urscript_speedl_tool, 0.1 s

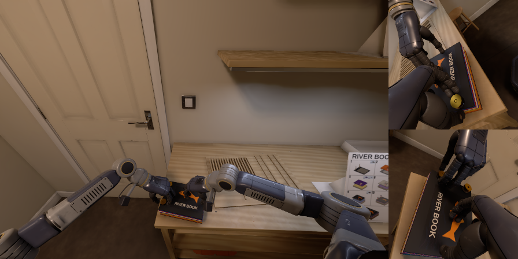R 5 599 325, 0 100 0, -89 0 46, 51, tips 15 14 125, 24 80 125, 6 81 125, -10 40 66, -22 39 59. L -136 597 314, 0 100 0, -100 0 -4, 31, tips 15 -23 125, 24 -70 126, 6 -70 126, -10 -40 65, -22 -39 59. Base. Camera 665, 0 57 82, 100 0 0

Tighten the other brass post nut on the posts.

speedl(in_tool([0.000, 0.000, 0.000, 0.00, 0.00, 0.00]), a=5) # right
rq_move(125) # right
set_thumb([0.000, 0.000, 0.000]) # right
set_index([0.000, 0.000, 0.000]) # right
set_middle([0.000, 0.000, 0.000]) # right
set_ring([0.000, 0.000, 0.000]) # right
set_little([0.000, 0.000, 0.000]) # right
speedl(in_tool([-0.001, 0.000, -0.090, 0.00, 0.00, 0.00]), a=5) # left
rq_move(172) # left
set_thumb([0.000, 0.000, 0.000]) # left
set_index([0.000, 0.000, 0.000]) # left
set_middle([0.000, 0.000, 0.000]) # left
set_ring([0.001, 0.001, 0.010]) # left
set_little([0.000, 0.000, 0.000]) # left
set_base([0.000, 0.000, 0.00])
